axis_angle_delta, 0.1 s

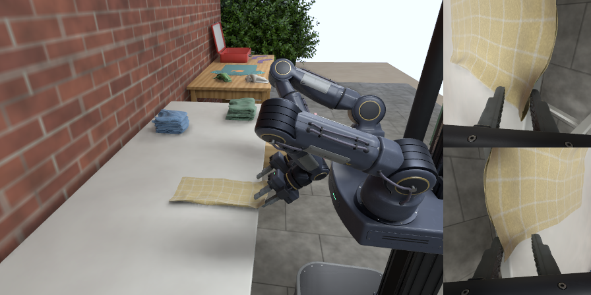R 416 -74 825, 74 4 -67, 67 2 74, 36. L 416 56 828, 74 0 -67, -67 -2 -74, 31. Base. Camera 379 878 1457, 18 -87 -46, -98 -19 -3

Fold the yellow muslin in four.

right position: -0.2 0.0 -0.3; rotation: -0.27 0.40 -0.88 0.1; gripper: 3.0
left position: -0.2 -0.1 -0.3; rotation: -0.14 -0.92 -0.37 0.4; gripper: 2.8
base: 0.0 0.0 0.0
